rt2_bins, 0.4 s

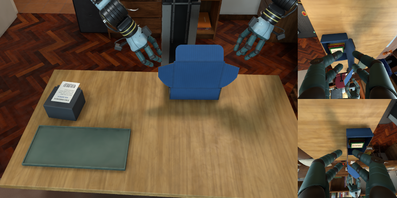R 565 -139 221, -2 57 -82, -100 1 3, 22, tips 19 -19 132, 19 19 131, -19 19 131, -19 -19 131. L 533 182 223, 16 -47 -87, 98 0 18, 22, tips 19 19 131, 19 -19 131, -19 -19 131, -19 19 131. Base. Camera 1323 -124 802, -69 -4 -73, -3 100 -2

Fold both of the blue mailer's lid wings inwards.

0 128 128 128 128 128 128 203 128 128 128 128 128 128 128 128 128 128 128 128 145 132 127 114 153 122 204 128 128 128 128 128 128 128 128 128 128 128 128 128 128 128
